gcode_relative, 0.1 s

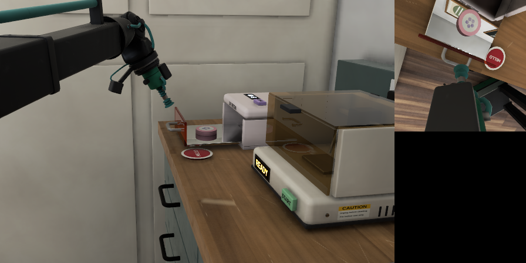R 307 -937 88, -34 -34 -87, -94 15 31, 40. Camera -254 -213 296, 53 -80 -28, -83 -56 1

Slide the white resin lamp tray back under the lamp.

G91 G1 X3.8 Y4.0 Z-10.5 A-2.5 B2.3 C0.0 S40.0
